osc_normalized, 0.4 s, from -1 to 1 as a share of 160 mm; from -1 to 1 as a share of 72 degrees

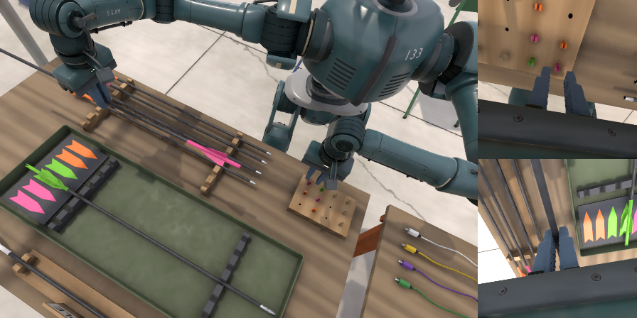R 292 -606 1019, 0 1 -100, 95 -30 0, 7. L 305 -51 876, 1 0 -100, -30 -95 0, 20. Base. Camera 664 -260 1517, -50 -1 -87, -17 98 9

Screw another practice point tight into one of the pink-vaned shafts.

[-0.001, 0.000, -0.003, 0.000, 0.000, 0.000, 1.00, -0.006, 0.000, -0.037, 0.000, 0.000, 0.000, 0.64, 0.000, 0.000, 0.000]
